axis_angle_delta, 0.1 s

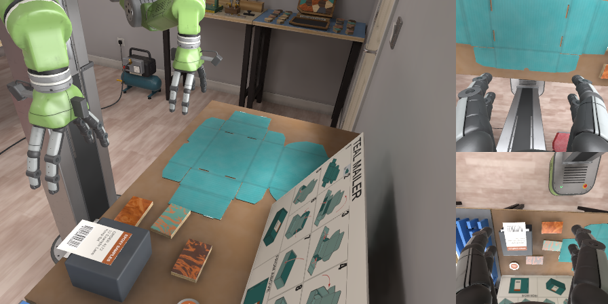R 317 -450 211, 0 0 -100, 0 100 0, 126, tips 18 -74 147, 18 74 147, -18 74 147, -18 -74 147. L 388 -50 174, 0 0 -100, 0 -100 0, 126, tips 18 74 147, 18 -74 147, -18 -74 147, -18 74 147. Base. Camera 710 -843 593, -19 79 -58, 96 28 6

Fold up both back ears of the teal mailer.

right position: -0.2 0.1 0.1; rotation: -0.54 -0.84 -0.02 0.2
left position: -0.2 0.0 0.1; rotation: -0.52 -0.86 -0.03 0.2
base: 2.8 -1.0 -1.9
